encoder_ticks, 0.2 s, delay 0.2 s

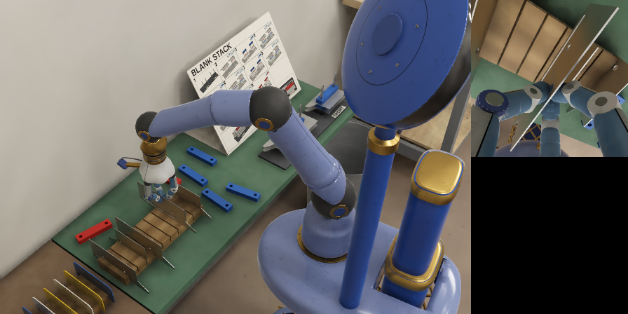R joints -38 24 -27 100 12 59 106, 494 132 131, 0 0 -100, -16 -99 0, 0, tips 0 -7 146, 5 4 145, -5 4 145. Torso joints 517. Base. Camera -226 1026 1379, 34 -63 -70, -88 -47 -1
1616,2324,1743,3186,2188,2718,3252,0,0,-7,146,5,4,145,-5,4,145,517,0,0,2048

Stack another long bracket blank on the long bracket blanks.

1609,2298,1736,3151,2171,2777,3267,37,0,21,126,-26,-15,115,25,-15,115,517,0,0,2048
